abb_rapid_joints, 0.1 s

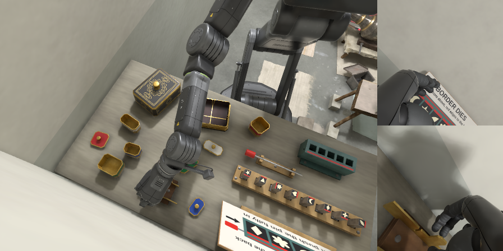R joints 51 25 -29 41 4 -52 20, 648 -465 845, -6 -37 -93, 96 -27 5, 21, tips 15 29 124, 24 65 125, 6 64 125, -10 40 66, -22 39 59. L joints 9 27 12 105 92 -47 34, 504 244 1104, 27 -96 1, -96 -27 -4, 96, tips 15 12 123, 21 -106 124, 4 -106 125, -13 -107 122, -28 -104 102. Torso joints 366. Base. Camera 735 -352 1580, -40 -3 -91, -14 99 3
T_ROB_R: MoveAbsJ [50.6,25.3,-29.3,40.7,4.2,-52.4,19.9], vmax, fine, tool0;
T_ROB_R: g_MoveTo 20.6;
T_ROB_R: Set_thumb [15.2,28.9,124.5];
T_ROB_R: Set_index [23.5,64.6,125.4];
T_ROB_R: Set_middle [6.3,64.4,125.2];
T_ROB_R: Set_ring [-9.8,40.1,65.7];
T_ROB_R: Set_little [-21.6,38.9,59.3];
T_ROB_L: MoveAbsJ [8.6,26.7,11.9,104.7,92.2,-46.7,34.3], vmax, fine, tool0;
T_ROB_L: g_MoveTo 96.0;
T_ROB_L: Set_thumb [15.0,12.0,123.1];
T_ROB_L: Set_index [21.1,-105.6,124.2];
T_ROB_L: Set_middle [4.0,-106.2,125.3];
T_ROB_L: Set_ring [-12.6,-106.9,121.5];
T_ROB_L: Set_little [-28.1,-104.4,102.2];
Set_torso [366.1];
Set_base [0.0,0.0,0.0];

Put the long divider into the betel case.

T_ROB_R: MoveAbsJ [50.6,24.7,-29.4,39.0,3.6,-50.9,20.4], vmax, fine, tool0;
T_ROB_R: g_MoveTo 20.5;
T_ROB_R: Set_thumb [15.5,29.3,124.7];
T_ROB_R: Set_index [23.6,64.8,125.5];
T_ROB_R: Set_middle [6.5,65.0,125.8];
T_ROB_R: Set_little [-21.4,38.9,59.4];
Set_base [0.0,0.2,0.0];
